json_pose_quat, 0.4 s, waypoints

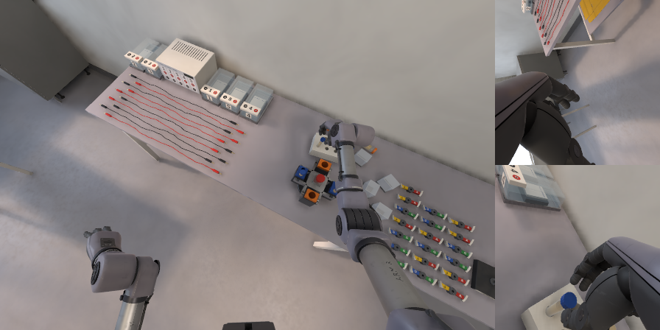R 640 -366 141, 0 0 -100, 99 15 0, 34, tips 14 23 124, 23 71 125, 5 72 125, -11 40 66, -27 38 59. L 189 449 262, -34 69 -63, -94 -21 27, 96, tips 15 12 123, 26 -105 124, 5 -106 125, -16 -106 122, -40 -102 103. Base. Camera 216 -2 916, 36 -1 -93, -3 -100 0
{"right": {"position": [0.640, -0.366, 0.141], "rotation": [0.001, 0.652, 0.758, 0.001], "gripper": 0.034, "thumb": [0.014, 0.023, 0.124], "index": [0.023, 0.071, 0.125], "middle": [0.005, 0.072, 0.125], "ring": [-0.011, 0.040, 0.066], "little": [-0.027, 0.038, 0.059]}, "left": {"position": [0.189, 0.449, 0.262], "rotation": [0.157, -0.669, 0.608, 0.398], "gripper": 0.096, "thumb": [0.015, 0.012, 0.123], "index": [0.026, -0.105, 0.124], "middle": [0.005, -0.106, 0.125], "ring": [-0.016, -0.106, 0.122], "little": [-0.040, -0.102, 0.103]}, "base": [0.000, 0.000, 0.000]}

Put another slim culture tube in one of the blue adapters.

{"right": {"position": [0.641, -0.366, 0.125], "rotation": [0.002, 0.652, 0.758, 0.002], "gripper": 0.023, "thumb": [0.015, 0.029, 0.124], "index": [0.023, 0.067, 0.125], "middle": [0.005, 0.067, 0.125], "little": [-0.027, 0.038, 0.060]}}
